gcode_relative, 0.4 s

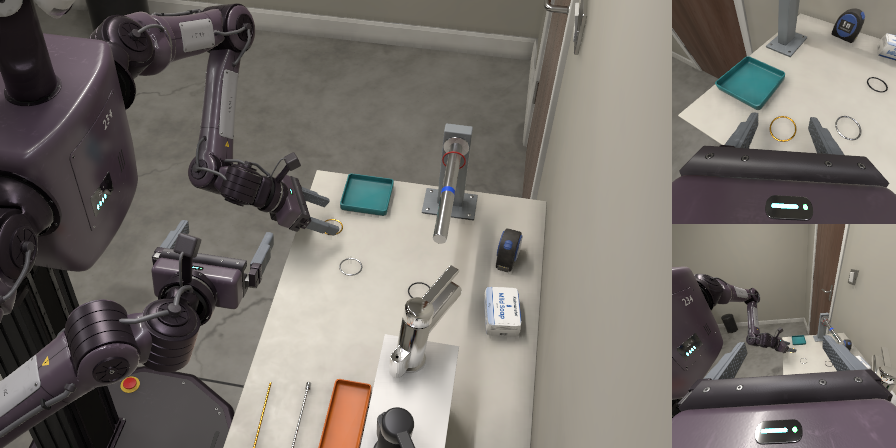R 375 -142 439, 1 98 -21, 100 -1 2, 110. L 409 310 38, 72 35 -60, 44 -90 0, 73. Camera 703 -902 1303, -15 68 -72, 98 21 -1

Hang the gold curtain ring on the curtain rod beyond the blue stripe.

T2 G91 G1 X2.1 Y0.5 Z-7.3 A0.0 B0.0 C0.0 S66.5
